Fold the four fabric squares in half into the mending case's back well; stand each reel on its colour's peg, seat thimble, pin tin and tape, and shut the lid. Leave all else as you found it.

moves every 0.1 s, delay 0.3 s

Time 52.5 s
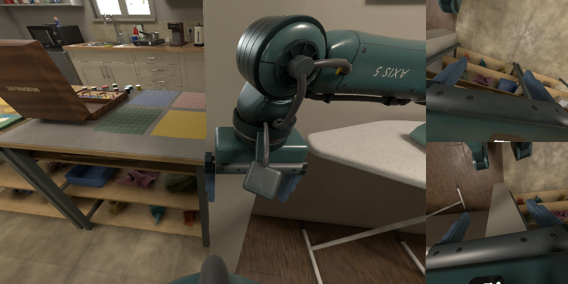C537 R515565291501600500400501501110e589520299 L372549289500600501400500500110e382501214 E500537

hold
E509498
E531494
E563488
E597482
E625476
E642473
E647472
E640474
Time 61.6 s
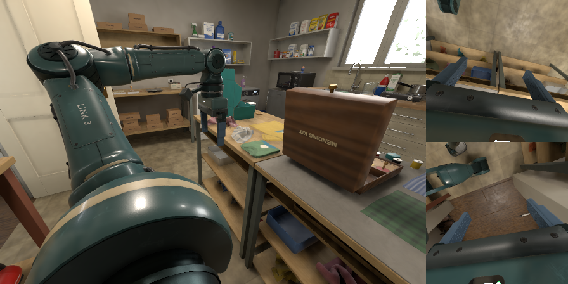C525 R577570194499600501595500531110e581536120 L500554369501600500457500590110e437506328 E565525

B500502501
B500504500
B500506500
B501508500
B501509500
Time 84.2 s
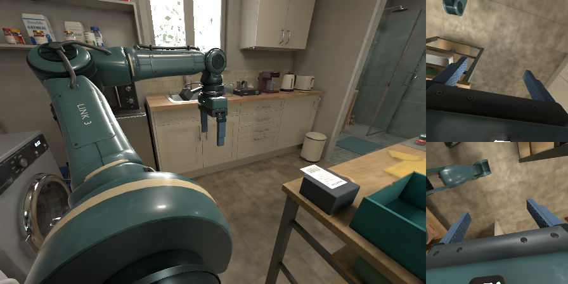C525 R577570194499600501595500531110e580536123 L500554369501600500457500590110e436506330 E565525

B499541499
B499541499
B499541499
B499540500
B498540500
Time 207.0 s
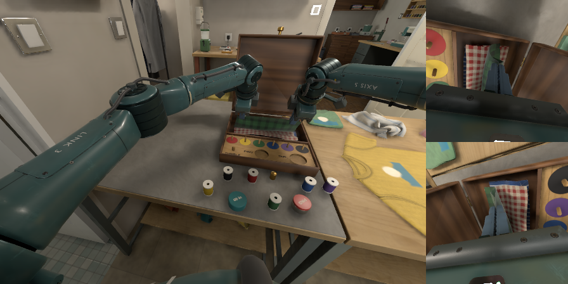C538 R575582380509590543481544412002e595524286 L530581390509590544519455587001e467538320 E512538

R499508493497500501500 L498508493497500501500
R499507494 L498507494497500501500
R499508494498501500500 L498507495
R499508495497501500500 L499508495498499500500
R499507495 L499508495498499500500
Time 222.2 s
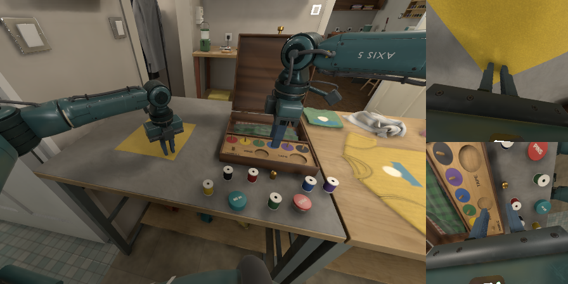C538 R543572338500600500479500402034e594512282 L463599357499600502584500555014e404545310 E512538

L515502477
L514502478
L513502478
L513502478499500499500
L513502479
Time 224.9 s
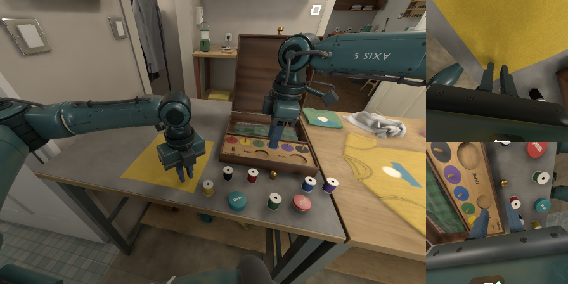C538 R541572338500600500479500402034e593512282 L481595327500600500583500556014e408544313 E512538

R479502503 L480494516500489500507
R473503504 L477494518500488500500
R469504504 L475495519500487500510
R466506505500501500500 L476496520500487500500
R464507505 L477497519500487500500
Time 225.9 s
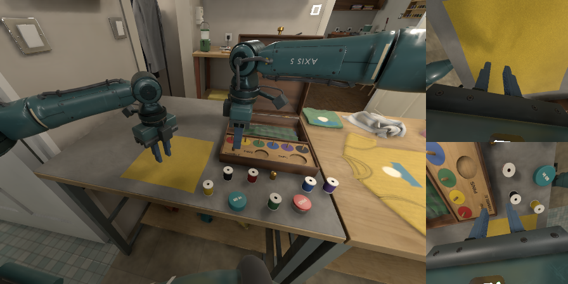C538 R516576341500600500478500402034e573514291 L462589343500600499556500583025e397543306 E512538

R478511503 L486501513500491500503
R480513503 L486501512500492500500
R481514504500501500500 L487502511500493500500e498497498
R483515503 L488502511500493500500
R485515503 L489502510501493500500
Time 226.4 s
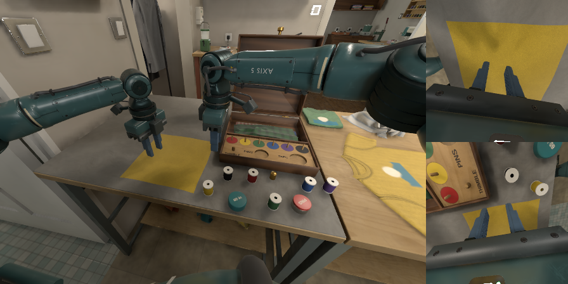C538 R502581343500600500477500403034e559518294 L453590350500600500541500591031e394543304 E512538

R486516502 L490503509501494501500
R487515502 L491503509500495501503
R489513502 L492503508500495500500
R491510502 L493503506500496500500
R495506501
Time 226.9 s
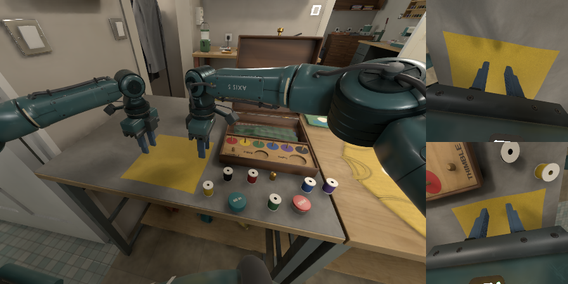C538 R493588345500600500476500403034e549525296 L447592355500600500530500595031e393543303 E512538

R499503500 L499500501
hold
hold
R500503501 L500503500
R500506502 L500507500
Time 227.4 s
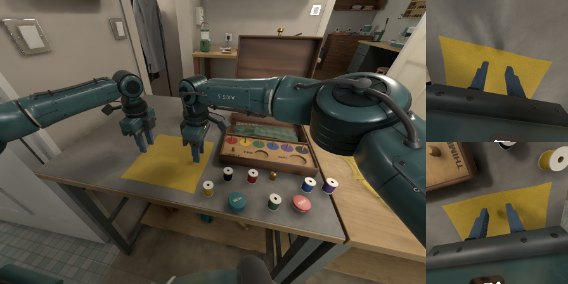C538 R489594346500600500476500403034e545528296 L444593358500600500524500597034e394544303 E512538

R500509502 L500509500
R501509502 L500509500
R501509502 L501509500
R500509502 L500509500
R500508501 L500508500
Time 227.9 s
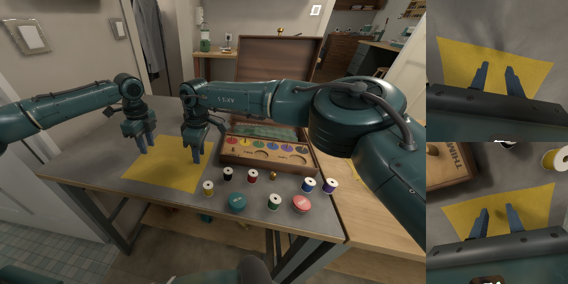C538 R489596346500600500476500403034e545529296 L444595358500600500524500597034e394544303 E512538

R500506500 L500506500
R500505499 L500505500
R500504499 L500504500
R500503500
L500502500
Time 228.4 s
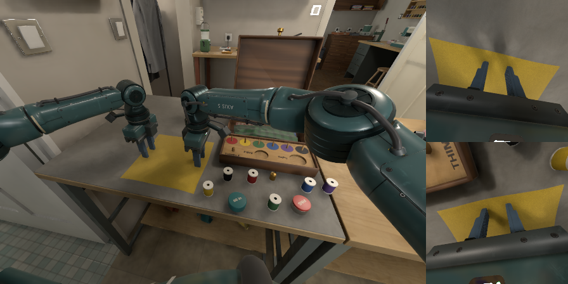C538 R489600347500600500477500403034e544532297 L444599358500600500524500597034e394546303 E512538

hold
hold
hold
R500501500500501500495 L500502500500500500495
hold
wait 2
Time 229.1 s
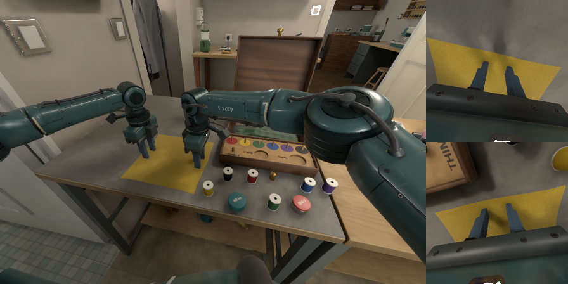C538 R489601347500600500476500403034e544533297 L444600359500600500524500597034e394546303 E512538

R500501500500499500495 L500502499499500500495
hold
hold
hold
R500501500499500500496 L500502500500500500496
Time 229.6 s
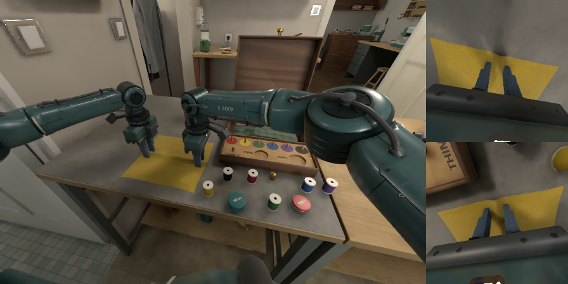C538 R489601347500600500476500403025e545532297 L444600358500600500524500597024e393546303 E512538

hold
hold
hold
R499501500500500500495 L499502499499500500495
hold
hold
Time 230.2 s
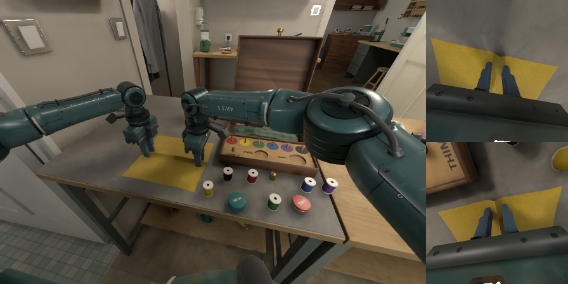C538 R489601347500600500476500403021e544533297 L444600359500600500524499597020e393546303 E512538

R500501500
R500501500500500500492 L500502500500500501492
R500501500500500500492 L500502500500500501492
hold
R500501500500500500495 L499502499499500500495
hold
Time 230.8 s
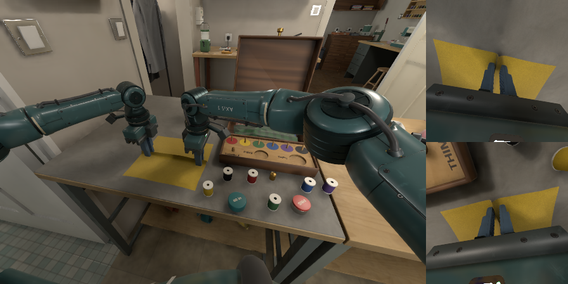C538 R489601347500600500476500403012e544533297 L444600359501600500524500597012e393546303 E512538

hold
hold
hold
hold
hold
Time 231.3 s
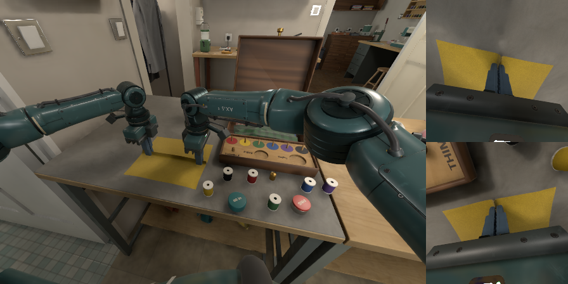C538 R489601347500600500476500403002e544532297 L444600359500600500524500597002e393546303 E512538

R500497501 L500497499
R500492501 L499493499
R500487500 L500488499
R500486499 L500487499500499500500
R500486500500499500500 L500486500
R500485500 L500485500
R500485500 L500485499500499500500
R500484500500499500500 L500485499
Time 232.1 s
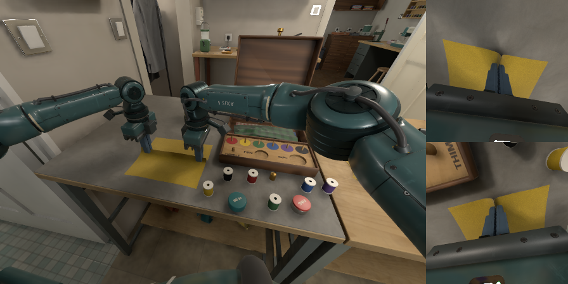C538 R489598347500600500476500403002e545530296 L444597358500600500524500597002e393545303 E512538

R500483501 L500484500
R501483500 L501483500e501491500
R501483500 L501483500500499500500
R501482500 L501482500
R500481500500499500500 L501482500
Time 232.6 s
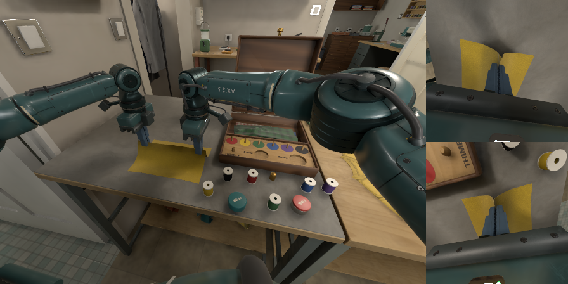C538 R489589347500600500478500402002e544526296 L444589358500600500522500598002e394543303 E512538

R500482500 L500482500
R501482500 L500482500
R502481501 L502481500
R504480501 L505480500501500500500
R507480502501500500500 L508479502
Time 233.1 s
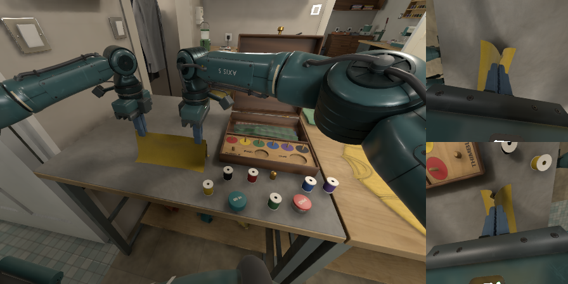C538 R490578347500600500479500402002e544522294 L445578358500600500521500598002e395538303 E512538

R513478504502500500500 L513478504502500500500
R519477506503500499500 L518477506503500500500
R525476508504500499500 L524476508504500499500
R527478508505500499500 L527478509505500499500e518486510
R530480509505500499500 L530481510506500499500
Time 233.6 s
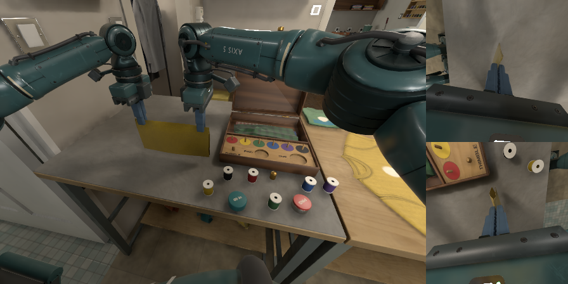C538 R492569347500600501479501402002e545517293 L447568358500600501521499598002e398534306 E512538

R531484510505500499500 L532484511506500499500
R532489511505500499500 L532489511505500498500
R532494511506500499500 L532493511505500498500
R533497511506500498500 L533497511506500499500
R536498511506500498500 L535499512507500499500
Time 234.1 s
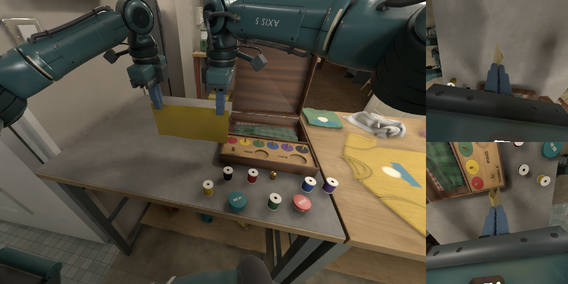C538 R507557352502600510479510403002e556510291 L462556363502599510521490597002e408528311 E512538

R539499512507500499500 L539500513507500498500
R541499513508500499500e529495491 L541499514508500498500e527494509
R543499514508500498500 L543499514508500498500e530493507
R543499514508500498500 L543498514508500498500
R543500515508500498500 L542499515509500498500
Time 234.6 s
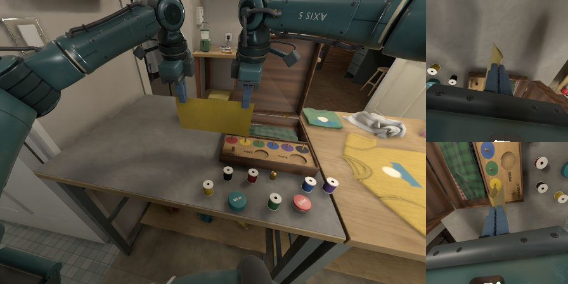C538 R526555358504598521479521405002e571507288 L481554369505598520521479596002e421527317 E512538

R542499516508500498500 L541499516509500499500
R539499516508500498500 L539499517508500498500
R537499516508501498500 L537499517508500498500
R532499517507501498500 L532499517508500498500
R528499518507500498500 L527499517508500498500
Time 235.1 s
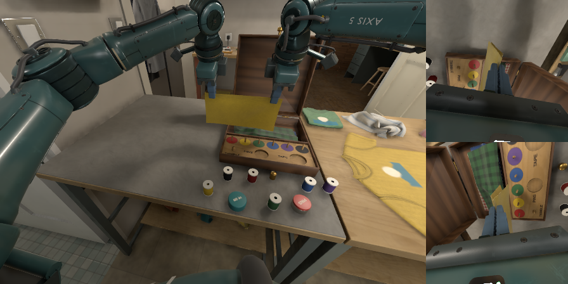C538 R548554366507593535481536409002e585507283 L503553377507594535520465591002e438524320 E512538

R524501519507500498500 L523500518508500498500
R522502519507500499500 L522501519507500499500
R521504520507500499500 L520503520507500499500
R520505520507500499500 L519505521507500499500
R517506520506500498500 L517506521507500499500
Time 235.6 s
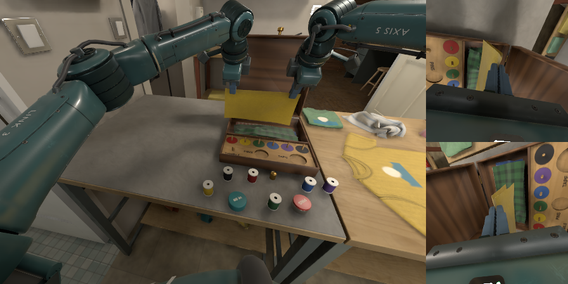C538 R565554375511588547482548414002e592509281 L520553386510588547518452586002e454525320 E512538

R516507519506500498500 L516507519506500499500
R514508518506501499500 L513508518506500499500
R511508516505501499500 L511508516505500499500
R507508514504500499500 L507507514504500499500
R505507511504500499500 L505506511504500499500
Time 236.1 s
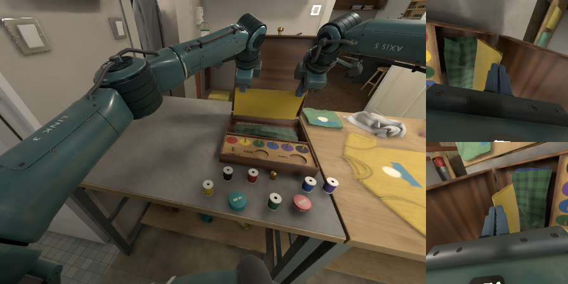C538 R574556385512582555483557419002e593514283 L529556395512582556517443580002e467527318 E512538

R504506509504500499500 L503506509504501499500
R503506508503500499500 L502506508503500499500
R501507508503500500500 L501506508502500499500
R501506507 L501506507502500500500
R501505505502500499500 L501506506502500500500
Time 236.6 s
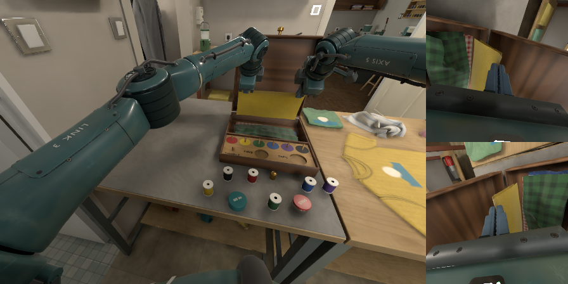C538 R579561393514577562484564425002e592518286 L534560403513577562516436575002e474531316 E512538

R501505504502500499500 L501506505502500500500
R501506504 L501505504502500499500
R501505503501500500500 L501505503
R500505502501500500500 L500505502501500500500
R501504501 L500504501501500500500
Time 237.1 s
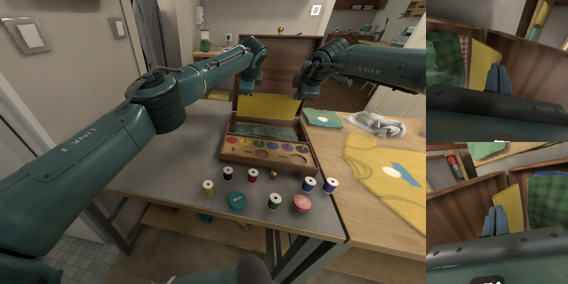C538 R579564396514574565485567427002e592521287 L534563407514575565516433573002e477533315 E512538

R500503501501500500500
L500501501
hold
hold
hold
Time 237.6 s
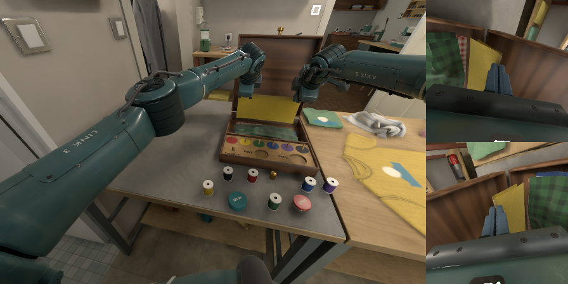C538 R579566397514573567485568428002e592522287 L535566407515573566515432572002e476535316 E512538

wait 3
R500503500 L499503500
R500506500 L499506499
R501508500 L500508499
R501507499499500500500 L500507499
R500506499 L500506499
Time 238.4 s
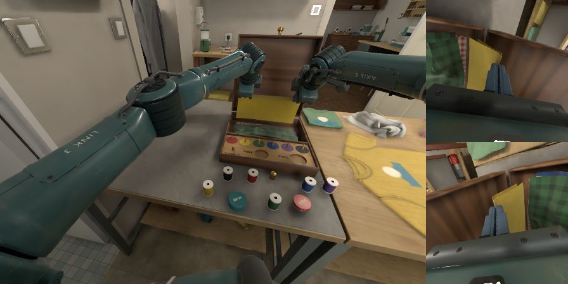C538 R579566397514573567485568429002e592522287 L535566408515573566515432572002e476535316 E512538

R499505499 L499506499499500501500
R500505499 L499506498
R501504498499500500500 L500505497499500500500
R499504497498500500500 L499504497498500500500
R499503496498500501500 L498503496e496496502
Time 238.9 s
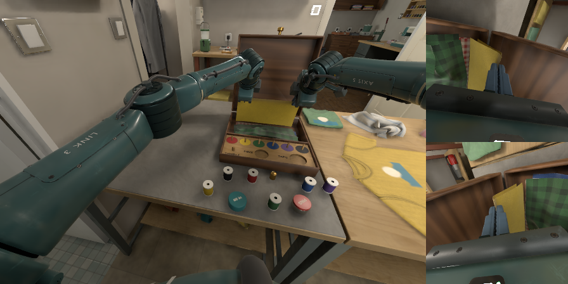C538 R579570397514574566485568428002e592524288 L534570407514574566516432572002e475537317 E512538

R499503494497500501500 L498502493497500501500
R498502492496500501500 L498502491496500501500
R498502490495500501500e500493498 L498503491495500501500
R498503490495500501500e500494499 L498503491495500501500
R498503490495500501500 L498503490495500501500
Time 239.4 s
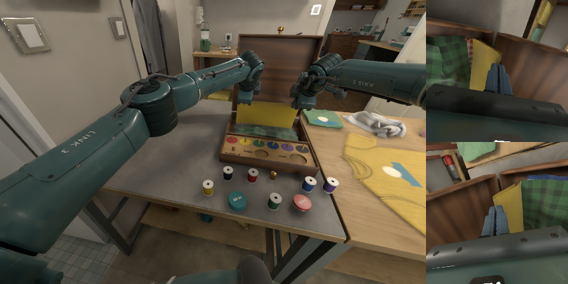C538 R579572395513576564484566426002e593524287 L534571405514575564516434574002e473536317 E512538

R498504490495500501500 L497503490495500501500
R498503491496500501500 L498504491496500501500
R498504492496500501500 L498504492496500501500
R498505492496500501500 L498505492496500501500
R498506492495500501500 L498506492495500501500
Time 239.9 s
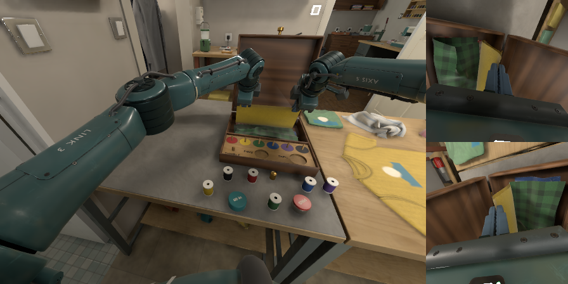C538 R578574390512581557483559421002e593522286 L533573400513581557517441579002e471535318 E512538

R498506492495500500500 L498507492495499501500
R499506492496500500500 L498507492496500501500
R498507492496500501500 L498507492496500501500
R498507492496500501500 L498507492496500501500
R499507492496500501500 L499507492496500501500
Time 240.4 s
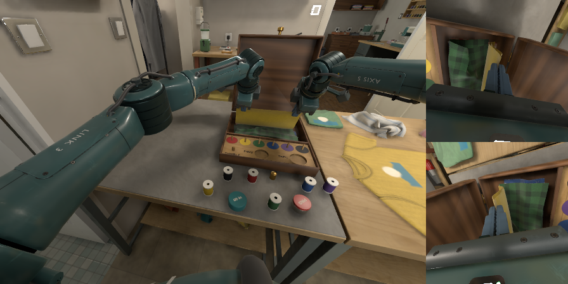C538 R577576385511586550482551416002e594522286 L532576395511586550518449584002e470536318 E512538

R499508492497500501500 L499508492497500501500
R498508492497500501500 L498508492497500501500
R498509492497500500500 L498509492497500501500
R498509492497500500500 L498509493497500500500
R499509493497500501500 L498509493497500500500
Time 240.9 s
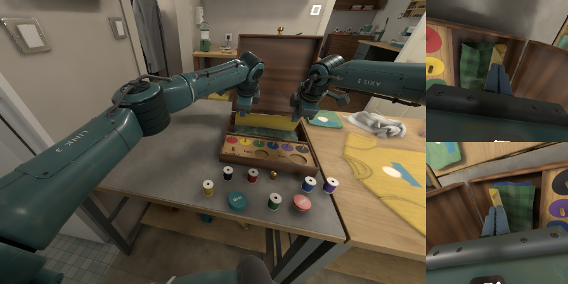C538 R576579381510589545481546413002e595523285 L531579392510589545519454587002e468537319 E512538

R499509494497500501500 L498509493497500501500
R499509494497500501500 L499509494497500501500
R499508494497500500500 L499508495497500501500
R499507495498500500500 L499507495
R499507495498500500500 L499507495498500500500
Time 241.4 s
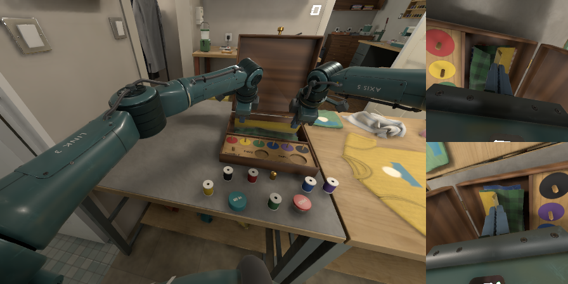C538 R575585377508591540481540411002e597524285 L530584387509591539520460589002e466539320 E512538

R499507496498500501500 L499508495498500500500
R499507496498500501500 L499507496498500500500
R499507496 L499507496498500501500
R499507496498500500500 L499507496
R500506497 L500506497499500500500
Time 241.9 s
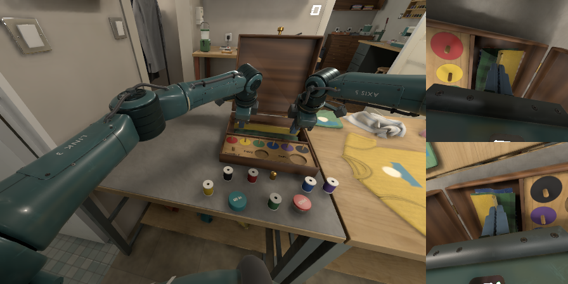C538 R575588375508593536481537409002e597525285 L530588385508593536520463591002e465541320 E512538

R500504499 L499503499
L500501499
R500500500
hold
R500500500500500500514 L500500501500500500514
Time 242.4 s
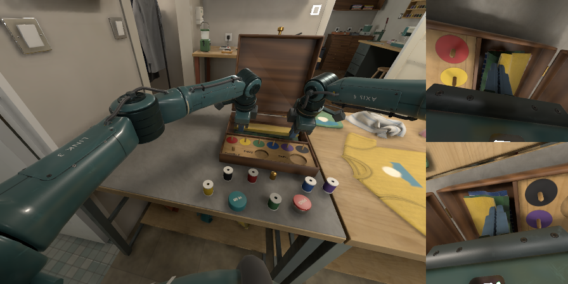C538 R574592373507594533480534408002e598526285 L529591383508594534520465592002e464543320 E512538

R500499502 L500499502
R501499503 L501499503
hold
R500499501
R499496499 L499496499
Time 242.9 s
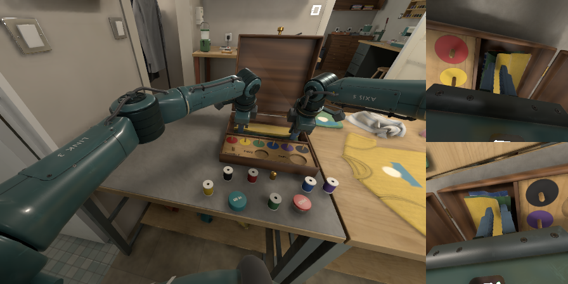C538 R574592373507594534480534408016e597526285 L529591383508594534520465592015e464543320 E512538

R499492496 L499492497
R499488494 L499488495
R499486494 L499486494
R499484495 L499484495
R499483496500500500506 L499484495499500501506e499488499
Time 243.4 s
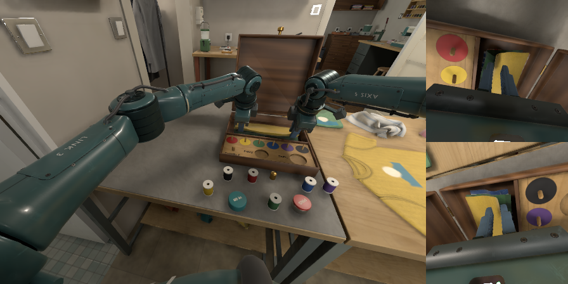C538 R574590373507594533480534408016e598525285 L529590383508594534520465592016e464542320 E512538

R499483496499500500500 L499483496
R499483496499500501509 L499483496499500500511
R499484497498500501500 L499483497498499500500
R500485498498500500506 L499484498498500500506
R500486498498500500500 L500487498498500501500
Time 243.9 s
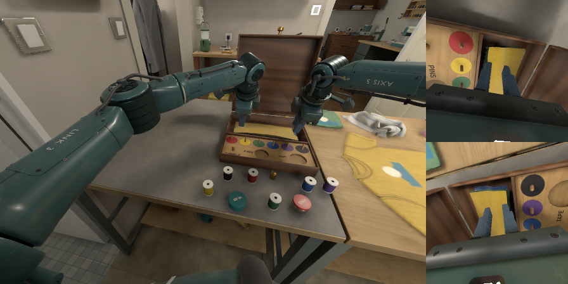C538 R574581370507594533480534408026e599521283 L529580380507594533520466592026e463537321 E512538

R499489498 L500489499
R499494499 L501494499
R500498500 L500498500
hold
hold
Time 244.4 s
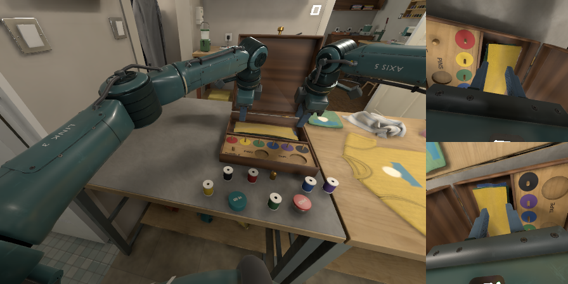C538 R574574369507595531480531407034e598518282 L528573379506595530520469593034e464533320 E512538

R501501494498500500500 L496500492498500500500
R503501487497500501503 L491501484496500500504
R504500481496500501500 L487501478495500501500
R504500478496500501500 L486501475495500501500
R504501476495500501500 L485501472494500501500e476499503
R504501474494500501500 L483502470494500501504e476499503
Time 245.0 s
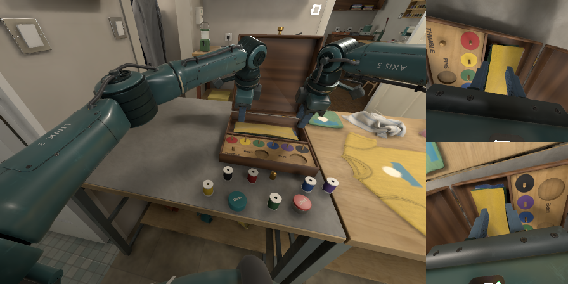C538 R574574367507596529480529407034e599517281 L527573377506596529520471593034e461533320 E512538

R505501473494500501500 L483501467494500502500e475500501
R505501472494500501503 L483501465494500502500e478502501
R505501471495500501500 L483502464494500501500e476502500
R505501470495500501500 L483503464494500501500
R505503471495500501500 L483504464494500501500
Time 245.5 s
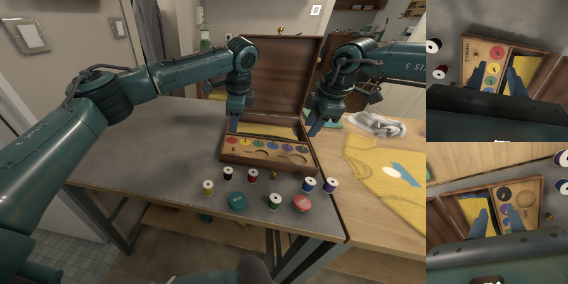C538 R576574354505598520479520404037e606516274 L518574361504598519521481596042e448533322 E512538

R505505472494500501500e512499485 L484506464494500501500
R504507472494500502500e511499485 L484508464495500501500
R504509473495500501500 L484509465495500501500
R505510474496500501500 L486510467495500501500
R504511476496500501500 L487510469496500501500
